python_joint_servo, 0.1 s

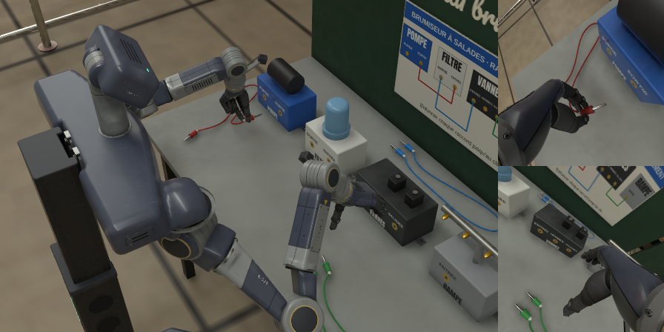R joints 49 56 -58 111 38 -98 33, 501 -219 201, 0 0 -100, 100 0 0, 96, tips 15 -12 123, 21 106 124, 4 106 125, -13 107 122, -28 104 102. L joints 58 60 -68 80 42 -101 104, 519 379 87, 12 -42 -90, 3 -91 42, 10, tips 15 -35 124, 24 -59 126, 7 -60 125, -10 -43 56, -22 -42 51. Torso joints 616. Base. Camera -178 -1061 1393, 32 65 -69, 88 -48 -5
right.servo_j([0.855, 0.973, -1.013, 1.939, 0.666, -1.706, 0.571])
right.gripper.move(0.096)
right.move_thumb(0.015, -0.012, 0.123)
right.move_index(0.021, 0.106, 0.124)
right.move_middle(0.004, 0.106, 0.125)
right.move_ring(-0.013, 0.107, 0.122)
right.move_little(-0.028, 0.104, 0.102)
left.servo_j([1.008, 1.048, -1.183, 1.397, 0.739, -1.769, 1.817])
left.gripper.move(0.010)
left.move_thumb(0.015, -0.035, 0.124)
left.move_index(0.024, -0.059, 0.126)
left.move_middle(0.007, -0.060, 0.125)
left.move_ring(-0.010, -0.043, 0.056)
left.move_little(-0.022, -0.042, 0.051)
torso.move(0.616)
base.move(0.000, 0.000, 0.000)

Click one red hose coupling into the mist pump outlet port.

right.servo_j([0.855, 0.973, -1.013, 1.937, 0.666, -1.705, 0.570])
left.servo_j([0.930, 1.063, -1.170, 1.277, 0.732, -1.750, 1.836])
left.gripper.move(0.000)
left.move_thumb(0.016, -0.047, 0.120)
left.move_index(0.022, -0.053, 0.124)
left.move_middle(0.006, -0.054, 0.123)
